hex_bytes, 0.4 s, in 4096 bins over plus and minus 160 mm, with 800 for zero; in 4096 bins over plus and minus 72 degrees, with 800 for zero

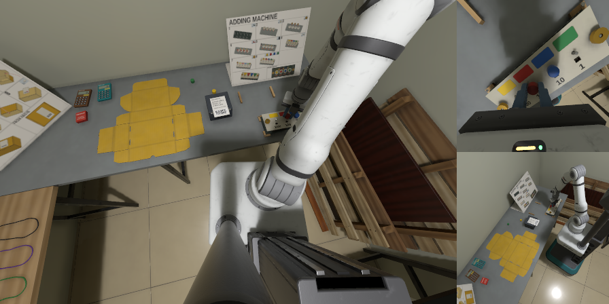R 293 633 440, -1 100 -1, 92 1 -39, 21. Base. Camera 696, 0 93 36, 100 0 0

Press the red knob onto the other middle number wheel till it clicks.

7FF7FE845800800800FF7800800800
